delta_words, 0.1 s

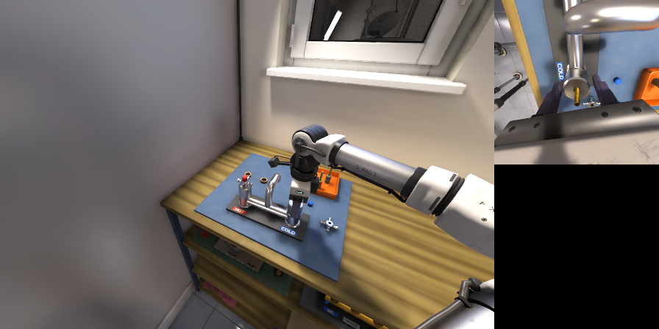R 148 430 391, 0 100 0, 30 0 95, 59. Base. Camera 526, 0 58 82, 100 0 0

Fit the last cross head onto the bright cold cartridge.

R up 6 ccw 1 B500500500
